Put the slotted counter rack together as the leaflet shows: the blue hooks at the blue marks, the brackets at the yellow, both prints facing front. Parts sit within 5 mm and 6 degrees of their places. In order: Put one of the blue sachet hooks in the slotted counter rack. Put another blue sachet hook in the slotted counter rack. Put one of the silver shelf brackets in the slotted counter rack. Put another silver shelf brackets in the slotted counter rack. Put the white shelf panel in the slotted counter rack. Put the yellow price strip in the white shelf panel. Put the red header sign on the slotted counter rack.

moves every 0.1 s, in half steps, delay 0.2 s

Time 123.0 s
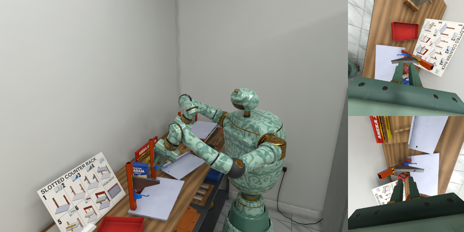C517 R496638581450586514582552477016e518596645 L471638496448585511420448529015e559630474

B469529445
B471526450
B477520462
B486512476
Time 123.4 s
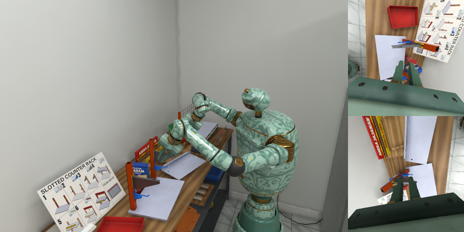C517 R514637592452585521577552464016e545596652 L477637512450585519426447541015e559630477

hold
hold
hold
hold
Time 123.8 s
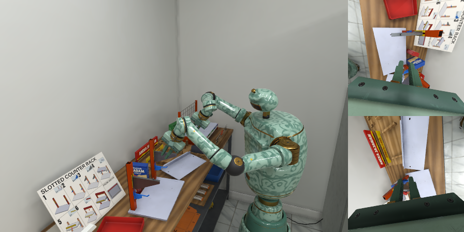C517 R524637597454585525574552458016e559596655 L480637520452585523429447547015e559630478

hold
hold
hold
R498504507501494497520
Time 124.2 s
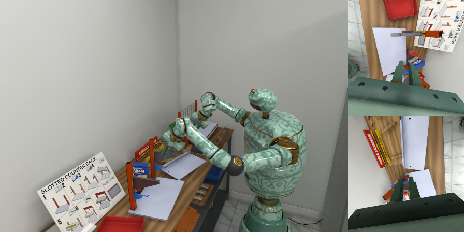C517 R523637597454585525574552458016e559596654 L480637520452585523429447547015e559630478

R495508515502488495500
R489516527506478492500
R484524538509466488500
R479528543509456488500
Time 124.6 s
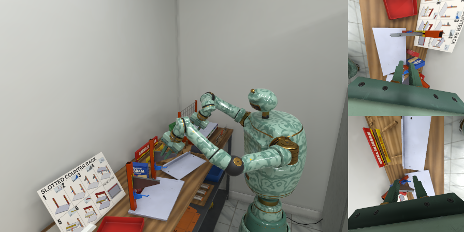C517 R522638598455586524577551462036e559597656 L480637520452585523429447547015e559630478

R476530547507450489500
R478532546507446491500
R479532543507444495500
R481530541506444500500
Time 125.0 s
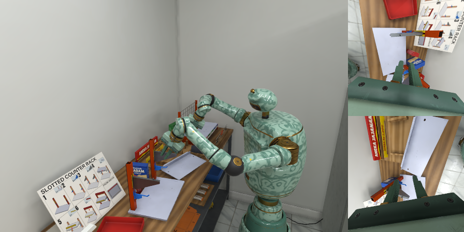C517 R518644607456588515589546492036e562604668 L480637520452585523429447547015e559630478

R481530536503446503500
R482528534502446506500
R484526531503446509500
R485526531505446513500
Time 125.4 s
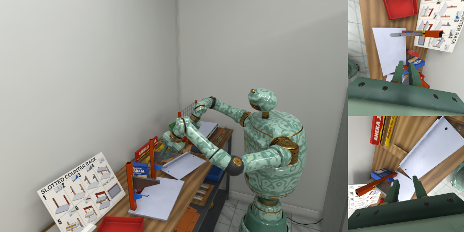C517 R513651616454589500584544531036e569613681 L480637520452585523429447547015e559630478

R487528528503446516500
R486528526502448518500
R488526526503448520500
R489526523504450524500
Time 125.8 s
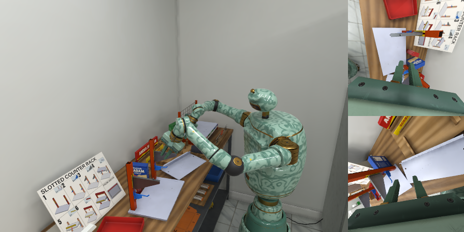C517 R509657622449584483560549563036e578621691 L480637520452585523429447547015e559630478

R489526523505452526500
R489528523506452528500
R490530520507454531500
R490530520508456533500
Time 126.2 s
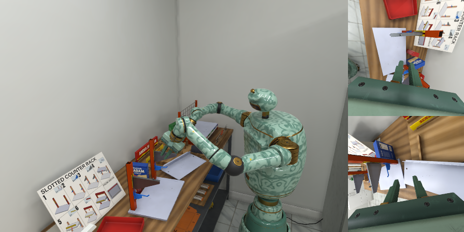C517 R506663627446576465523554581036e587628697 L480637520452585523429447547015e559630478

R492532520509456533500
R491534518510458535500
R493536517513460536500
R493538517515464535500
